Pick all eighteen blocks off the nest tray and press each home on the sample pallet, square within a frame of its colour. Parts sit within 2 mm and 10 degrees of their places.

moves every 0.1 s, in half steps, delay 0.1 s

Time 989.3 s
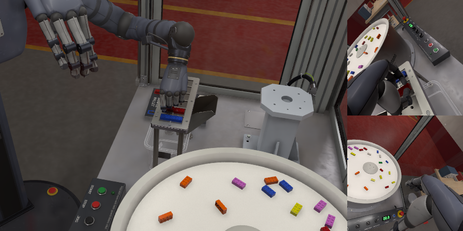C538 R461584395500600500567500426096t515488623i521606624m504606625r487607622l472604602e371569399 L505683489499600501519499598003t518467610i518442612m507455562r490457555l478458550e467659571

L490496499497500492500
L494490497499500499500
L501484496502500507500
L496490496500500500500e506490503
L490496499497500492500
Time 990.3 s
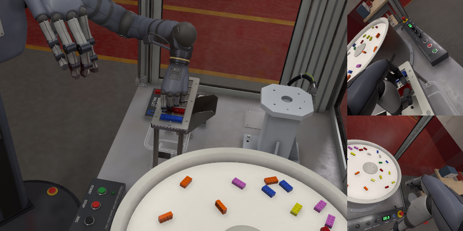C538 R461584395500600500567500426096t515488623i521606624m504606625r487607622l472604602e371569399 L505683489497600502519498598003t518467610i518443612m507455562r490457555l478458550e469657571

hold
hold
L493496499498500496500
L490498499497500495500
L496492496500500503500
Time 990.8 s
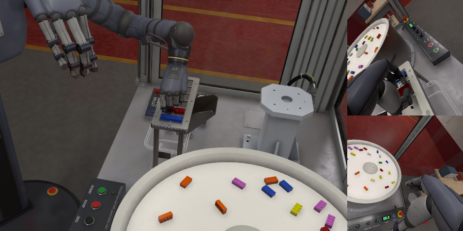C538 R461584395500600500567500426096t515488623i521606624m504606625r487607622l472604602e371569399 L505683489501600500518499598003t518467610i518442612m507455562r490457555l478458550e468658572

L501484496503500508500
L496492496501500501500
L490496499497500492500
L494492497499500499500
L501484496502502507500
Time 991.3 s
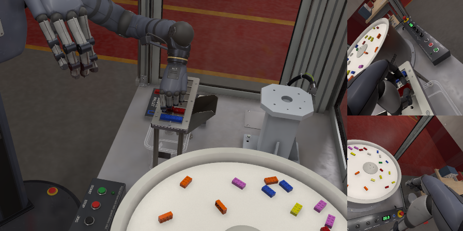C538 R461584395500600500567500426096t515488623i521606624m504606625r487607622l472604602e371569399 L505683489501600500518499598003t518467610i518442612m507455562r490457555l478458550e467658572

L496490496500502503500
L490496499497500492500
L494490497500500497500
L500484494503500505500
L496490496499500501500
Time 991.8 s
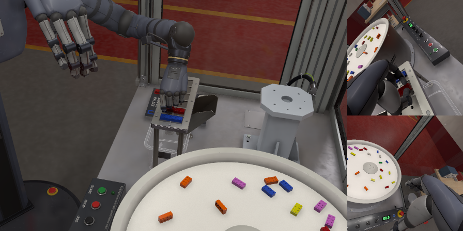C538 R461584395500600500567500426096t515488623i521606624m504606625r487607622l472604602e371569399 L505683489499600502519498598003t518467610i518443612m507455562r490457555l478458550e468657572

L490496499495500493500
L494490497499500499500
L500484494503500505500
L496490496501500501500e506492503
L490496499495500493500e492496517
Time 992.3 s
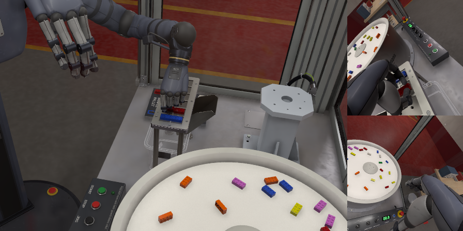C538 R461584395500600500567500426096t515488623i521606624m504606625r487607622l472604602e371569399 L505683489497600502519498598003t518467610i518443612m507455562r490457555l478458550e469657571

L494490497499500499500
L501484496503500505500
L496490496501500501500
L490496499495500493500
L494490497497500497500
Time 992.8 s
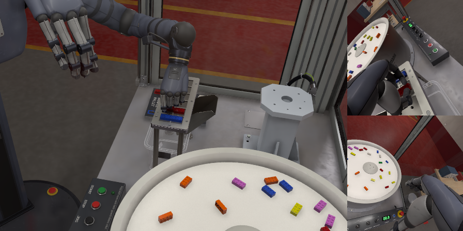C538 R461584395500600500567500426096t515488623i521606624m504606625r487607622l472604602e371569399 L505683489499600502518499598003t518467610i518443612m507455562r490457555l478458550e469656572

L500484494503502505500
L496490496501502501500
L490496499495500493500
L494490497497500497500
L501484496503500508500
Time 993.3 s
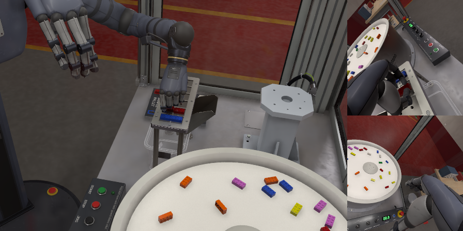C538 R461584395500600500567500426096t515488623i521606624m504606625r487607622l472604602e371569399 L505683489501600500519500598003t518467610i518442612m507455562r490457555l478458550e468656573

L501488496503500505500
L500492497498500496500
hold
hold
hold
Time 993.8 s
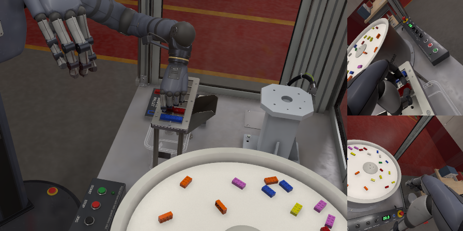C538 R461584395500600500567500426096t515488623i521606624m504606625r487607622l472604602e371569399 L505683489499600501519499598003t518467610i518443612m507455562r490457555l478458550e469656572

L499500499
hold
hold
hold
hold
hold
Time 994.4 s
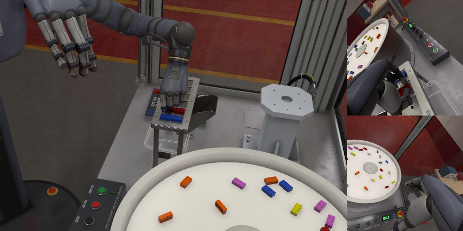C538 R461584395500600500567500426096t515488623i521606624m504606625r487607622l472604602e371569399 L505683489499600501519499598003t518467610i518442611m507455562r490457555l478458550e469656572

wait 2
Lt503474481i506523482
Lt501486492i502512492
Lt500501500i501500500
L500500500t500502500i500498500
Lt500503500i500497500
Lt500504500i499495500
Lt500507498i499491498m500501504r500502504l500501503
Lt500503497i500494497m500502507r500501503
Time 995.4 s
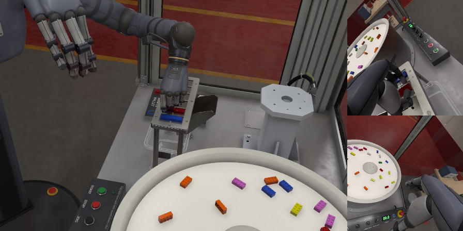C538 R461584395500600500567500426096t515488623i521606624m504606625r487607622l472604602e371569399 L505683488499600501519499598008t518470610i518440611m507455562r490457555l478458550e469656572

Lt500500498i500497498m500501509r500502507l501502506
Lt499498499i500501499r500501504l500501503
Li500501499m500499505
Lt500499499r500500502l500500502
hold
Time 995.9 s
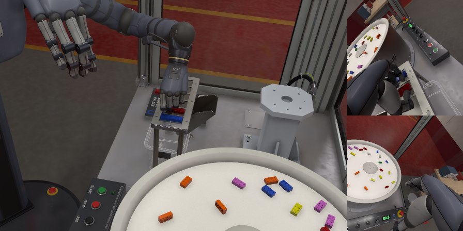C538 R461584395500600500567500426096t515488623i521606624m504606625r487607622l472604602e371569399 L505683489499600501519499598011t517472607i517435608m507457572r490459562l478460556e469656573

L501502499501500499500r500500502
L506508500503500497500r500500502l501500502
L504512501497500500500
L503512503487500502500
L500510503485500502500r500501501
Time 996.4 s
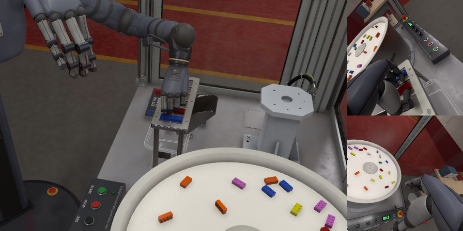C538 R461584395500600500567500426096t515488623i521606624m504606625r487607622l472604602e371569399 L506685489500600501519499598011t518471606i517435608m507456574r490459565l479461559e469656572

L500510503
Li500501500
hold
L499508501
hold
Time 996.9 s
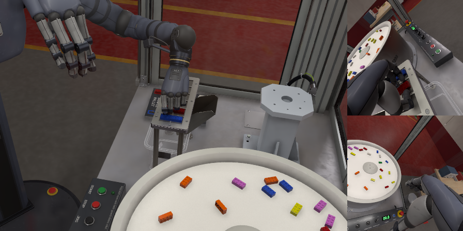C538 R460584395500600500567500426096t515488623i521606624m504606625r487607622l472604602e371569399 L506686489499600494519506598011t518471606i517434608m507456574r490460566l479460559e466658573

Lt499499500
Lt500495500i501505500
Lt500495500
hold
Lt500503500i501505500
Li500502501
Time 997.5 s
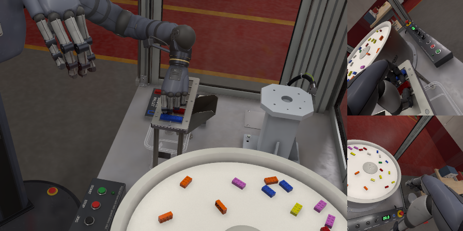C538 R460584395500600500567500426096t515488623i521606624m504606625r487607622l472604602e371569399 L506686489499600494519506598005t518467606i518439607m507456574r490460566l479460559e466658574

Lt501495497i501507497m500500499r500500499l500500499
Lt501485493i502513492m500500497r500500497l500500497
Lt502480489i504518488
L501506501m500500497r500500497l501500497
Lt502479488i504520487m500500497r500500497
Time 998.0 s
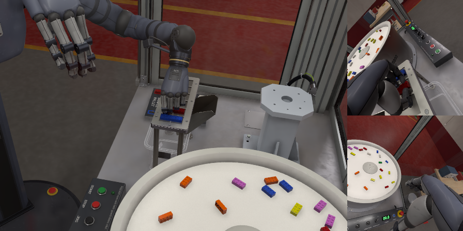C538 R460584395500600500567500426096t515488623i521606624m504606625r487607622l472604602e371569399 L506686489499600494519506598004t518467606i518440608m507456571r490460564l479460557e466658574

Lm500500497r500500497l501499498
Lm500500497r500500497l500500498
hold
Li504521486m500500497r500499497l500500498
L500506500503500500500
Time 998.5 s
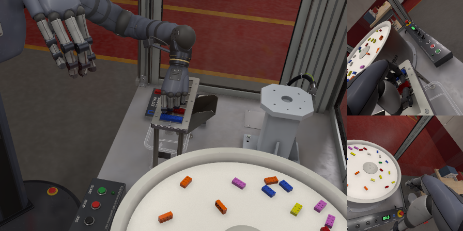C538 R460584395500600500567500426096t515488623i521606624m504606625r487607622l472604602e371569399 L506686489499600494519506598003t518466606i519440608m507456567r491460559l479460554e466658574

L500506500506500500500m500500497l500499498
L504504498507500501500m500499498r499499499
L507502498507500507500
L504502498507500501500
L496504499505498488500m500500499r500499499l500499499
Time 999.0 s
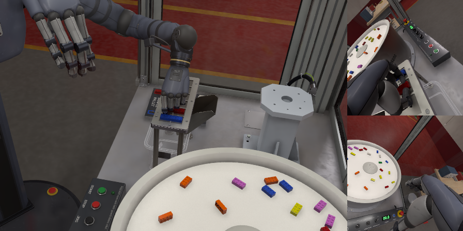C538 R460584395500600500567500426096t515488623i521606624m504606625r487607622l472604602e371569399 L506686489496600498519503598004t518467607i518441608m507455563r490459557l478459551e468657572

L497504500507498490500
L506500500509500505500
L504500498507500507500
L496504499504500493500
L497504500504500493500
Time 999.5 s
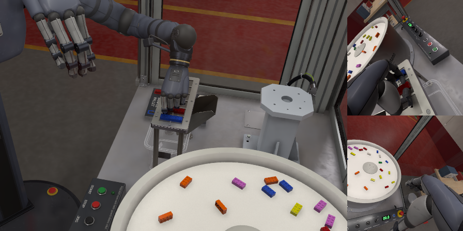C538 R460584395500600500567500426096t515488623i521606624m504606625r487607622l472604602e371569399 L506685489499600502519499598004t518467607i518441609m507455562r490458556l478458551e469656572

L506500500505500507500
L504500498505500507500
L496502499501498493500
L497502500
L506498500503500505500
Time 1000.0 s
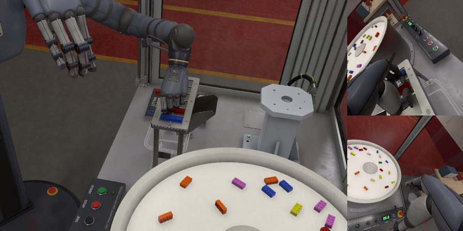C538 R461584395500600500567500426096t515488623i521606624m504606625r487607622l472604602e371569399 L506685489502600502519498598004t518467607i518441609m507455562r490458556l478458551e469656573

L504498498505500507500
L496502499501500493500
L497500500498500493500
L506496500502500507500t502478485r500499500
L504496498503500505500
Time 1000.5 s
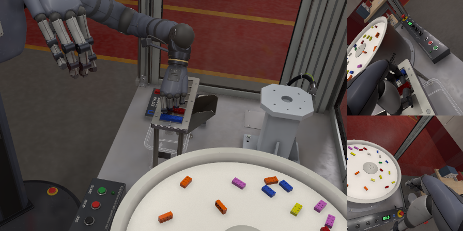C538 R461584395500600500567500426096t515488623i521606624m504606625r487607622l472604602e371569399 L506685489501600502519498598004t518467607i518441609m507455562r490458556l478458551e469656573

L494500500500498492500t502481487i504518487
L497500500500498492500t502479485i505520485
L506496500502500507500t502481487i504518487
L503496500502500507500t502480486i505519486
L494500500500500492500t502479486i505520485
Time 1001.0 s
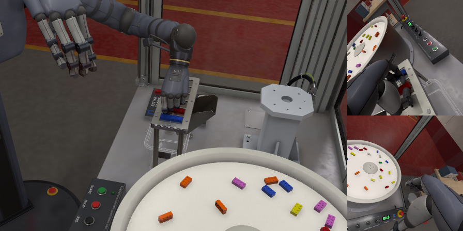C538 R461584395500600500567500426096t515488623i521606624m504606625r487607622l472604602e371569399 L506685489498600503519497598004t519467607i518441609m507455562r490457556l478458551e470655572

L494498500500500492500
L504494498502500507500t501481488i504518487
L503494500502500507500t502480487i505519486
L494498500498500493500t502479486i505520485
L494498500498500493500
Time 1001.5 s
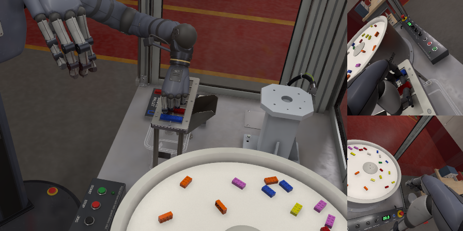C538 R461584395500600500567500426096t515488623i521606624m504606625r487607622l472604602e371569399 L506685489499600503519497598004t518467607i518441609m507455562r490457556l478458551e470655572

L504494498500500506500
L503494500
L494498500498500493500
L494498500498500493500
L504494498502500507500
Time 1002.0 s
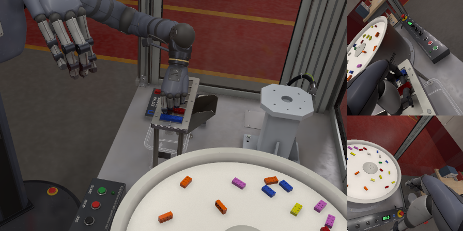C538 R461584395500600500567500426096t515488623i521606624m504606625r487607622l472604602e371569399 L506685489502600502519497598004t518467607i518441609m507455562r490457556l478458551e469655573

L503494500502500507500
L494498500498498493500
L496498502
L503494500500500506500t501480487i504518487
L503494500502500507500t501479486i504519486
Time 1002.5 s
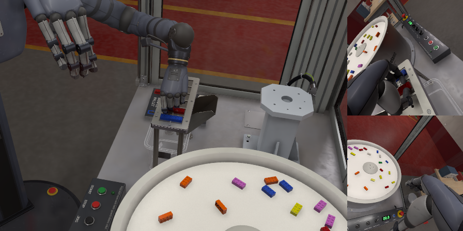C538 R461584395500600500567500426096t515488623i521606624m504606625r487607622l472604602e371569399 L506684489501600503519497598004t518467607i518441608m507455562r490457556l478458551e469655574

L494498500500500494500t501479484i504520485
L494496500498500493500
L503492500500500506500t501478485
L503494500502500507500
L494498500498500493500e496492513
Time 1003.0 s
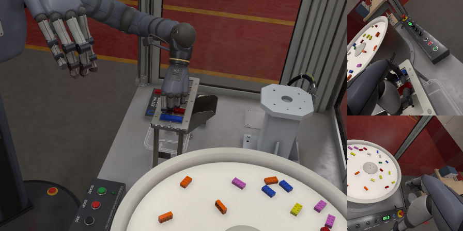C538 R461584395500600500567500426096t515488623i521606624m504606625r487607622l472604602e371569399 L506684489498600503519497598003t518467608i519441608m507455562r490457556l478458551e470654573

L494496500498500493500
L503492500502500507500
L503494500502500507500
L494498500498500493500
L494496500498502493500
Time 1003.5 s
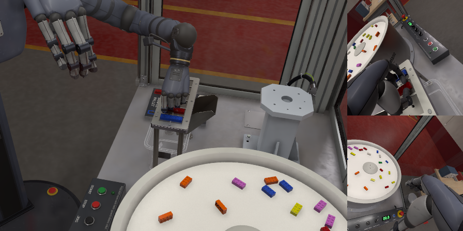C538 R461584395500600500567500426096t515488623i521606624m504606625r487607622l472604602e371569399 L506684489499600503518497598003t518467608i519442608m507455562r490457556l478458551e471653573

L503492500502502507500
L503492500502500507500
L493498502498500493500t502478484i503519487
hold
L499502501500500500500t502482487i502515491r500499499
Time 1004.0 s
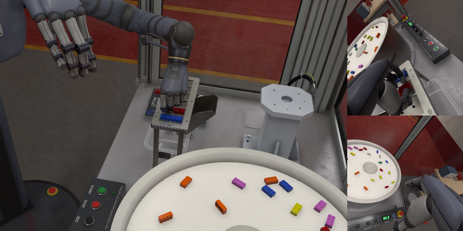C538 R461584395500600500567500426096t515488623i521606624m504606625r487607622l472604602e371569399 L505683489503600502519497598004t517467608i519442608m507455562r490457556l478458551e470653574

L506500500502500504500t502486490i502511494m500499499l500499499
L504498498502500504500t501489492i501508496
hold
Lt501490493i500509495m500500501l500501501
hold
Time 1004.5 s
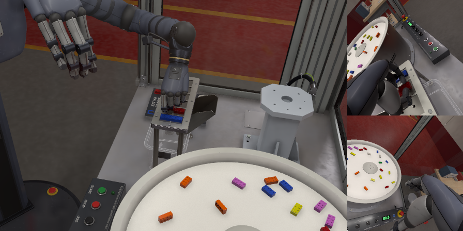C538 R461584395500600500567500426096t515488623i521606624m504606625r487607622l472604602e371569399 L506683489500600503519497598004t517467607i519441609m507454562r490456555l478457550e471653574

hold
hold
L500494500t501492495i502508495l501500500
L503490503t501493496i502508496
L508492518t500495497i501506497
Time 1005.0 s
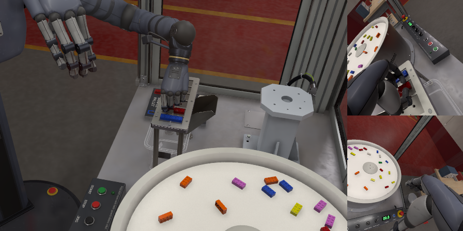C538 R461584395500600500567500426096t515488623i521606624m504606625r487607622l472604602e371569399 L506682489500600503519497598004t518466606i518440609m507454563r490456555l478458551e471652574

L515498535497500500500
L519500544t500496497
L521500546497500500500i501505497
L521500546t501496498
L519502541499500501500
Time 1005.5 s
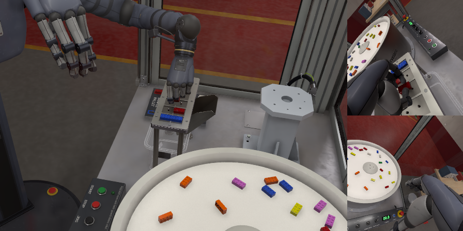C538 R461584395500600500567500426096t515488623i521606624m504606625r487607622l472604602e371569399 L510682498500600501519499598004t517466606i518440609m507454563r490456555l478458550e469650579

L513506525
L503512508t500497498m500501500r499500501
L500512500
L499508499l500500501
L499504499m500500501r500501500
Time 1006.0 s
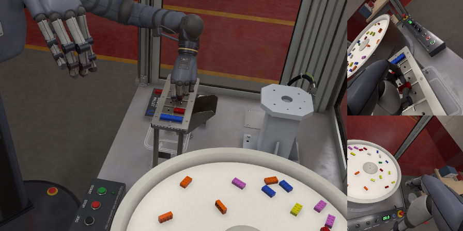C538 R461584395500600500567500426096t515488623i521606624m504606625r487607622l472604602e371569399 L513684503500600500519500598004t518467606i518440608m507455563r489456556l478458551e467650581

L500504500
hold
hold
hold
Lt500498499i500502499
L499498499t500499500i500501500
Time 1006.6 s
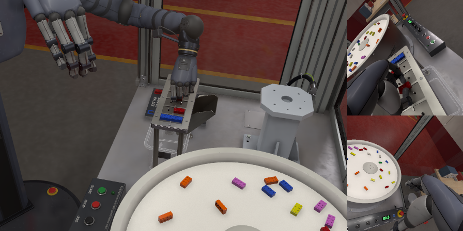C538 R461584395500600500567500426096t515488623i521606624m504606625r487607622l472604602e371569399 L513685503500600500519500598004t518467606i518440608m507455564r490457556l478458551e467651581

Lt500502500i500498500
L500496500t500503500i500497500
L500494500t500505500i500494500m500500501r500500501l500500501
L500492500t499512501i498487500m500501505r500501502l501502503
L500488500t499511500i498488499m500500506r500502506l501503504
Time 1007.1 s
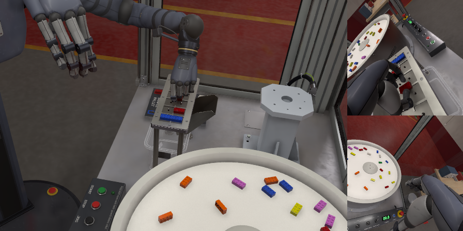C538 R461584395500600500567500426096t515488623i521606624m504606625r487607622l472604602e371569399 L512684503500600501519500598011t518471606i518435608m507455564r490457557l478458552e467650581

L500484500500498500500t499508500m500500506r500501504l500501504
L500488500499486501500m500500505l500500503
L500494500499474501500m500501504r500500502l501500503
L500498500499468501500l501500502
L500498500499468501500r500500502l501500502
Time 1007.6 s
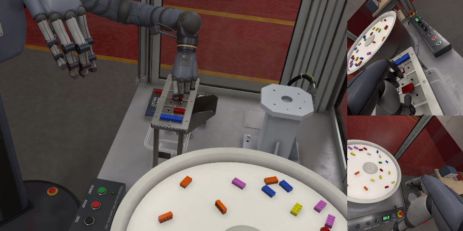C538 R461584395500600500567500426096t515488623i521606624m504606625r487607622l472604602e371569399 L513681503499600500506500600025t516481606i516425607m507456573r490459562l478461558e466650582

L500498500499468501500r500500502
L500498500499468501500m500500501r500500502
L500498500499468501500l500500501
L500498500499468501500r500501501
L500498500499468501500r500501501
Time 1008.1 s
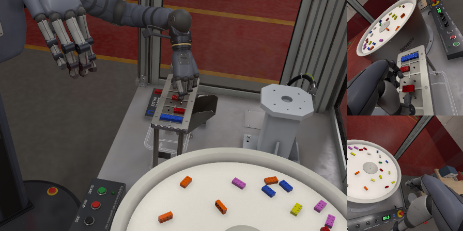C538 R461584395500600500567500426096t515488623i521606624m504606625r487607622l472604602e371569399 L513681503497600498476502597025t516481606i516425607m507457574r490459565l479461559e461653585

L500498500499468501500
L500498500499468501500
L500498500499468501500
L500498500499468501500
L500498500499468501500
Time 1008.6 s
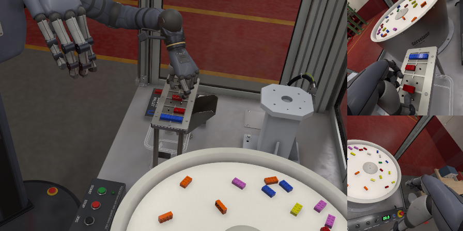C538 R461584395500600500567500426096t515488623i521606624m504606625r487607622l472604602e371569399 L513680503497600495449502586025t516481606i516425607m507457574r490460566l478461560e457656585

L500498500499468501500
L500498500499468501500
L500498500500468503500
L500498500500466503500
L500498500499468501500
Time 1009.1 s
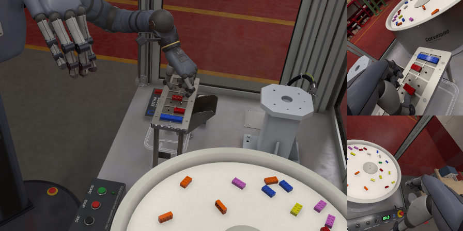C538 R461584395500600500567500426096t515488623i521606624m504606625r487607622l472604602e371569399 L513680503496600493425502567025t516481606i516425607m507457574r490460566l478461560e454660584

L500498500499468501500
L499498499499468501500
L499498499499468501500
L500498500499468501500
L500498500500468503500
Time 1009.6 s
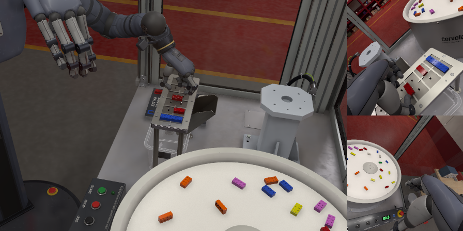C538 R461584395500600500567500426096t515488623i521606624m504606625r487607622l472604602e371569399 L513679502497599490409501541025t516481606i516425607m507457574r490460566l478461560e453664580

L500498500500468503500
L500498500499470501500
L500498500500482500500
hold
hold
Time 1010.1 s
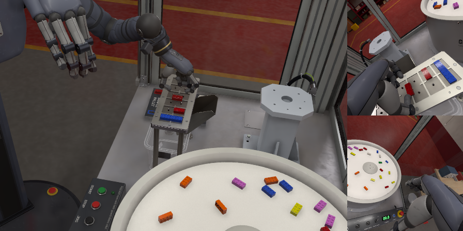C538 R461584395500600500567500426096t515488623i521606624m504606625r487607622l472604602e371569399 L513679502498599489402500519025t516481606i516425607m507457574r490460566l478461560e454667576

L500500500500500500500
L500502500
L499510499
L496518499499502501500
L497522500
L500522500
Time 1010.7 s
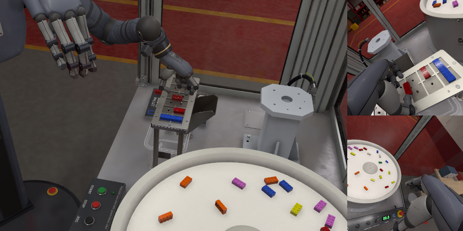C538 R461584395500600500567500426096t515488623i521606624m504606625r487607622l472604602e371569399 L513681502498599489402500520025t516481606i516425607m507457574r490460566l478461560e453668576

L500520500
L500516500
hold
L500502500
hold
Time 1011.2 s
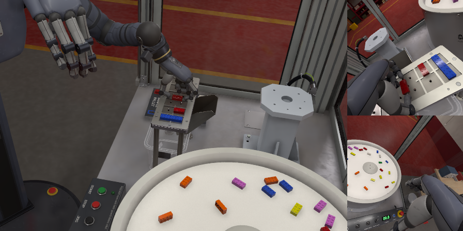C538 R461584395500600500567500426096t515488623i521606624m504606625r487607622l472604602e371569399 L513685502498599489402500520025t516481606i516425607m507457574r490460566l478461560e451669576

hold
Lt500495500i500505500
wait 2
Li500505500
hold
Lt501498500i501505500
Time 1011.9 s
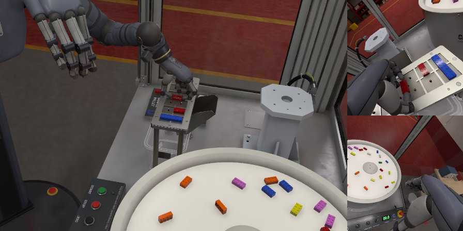C538 R461584395500600500567500426096t515488623i521606624m504606625r487607622l472604602e371569399 L513685502498599489402500520018t516476606i517431607m507457574r490460566l478461560e450669576

Lt500500499i500501500
Lt500496498i500503498m500500498r500500498l501500498
Lt500493498i501506497m500500497r500500497
Li501507497m500500497r500500497l501500497
Lt501492498i502509497m500500497r500500497
Lm500500497r500500497l501500498
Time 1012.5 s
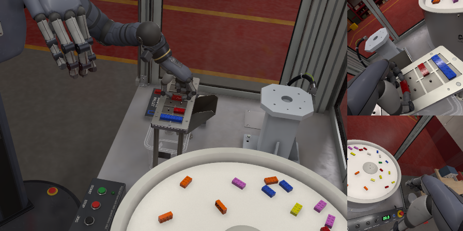C538 R461584395500600500567500426096t515488623i521606624m504606625r487607622l472604602e371569399 L513685502498599489402500520016t517475606i517433607m507456572r490460563l479461557e451669576

Lm500500497r500500497l500500498
Lm500500497r500500497l500500498
hold
Li501510496m500500497r500499497l500499498
hold
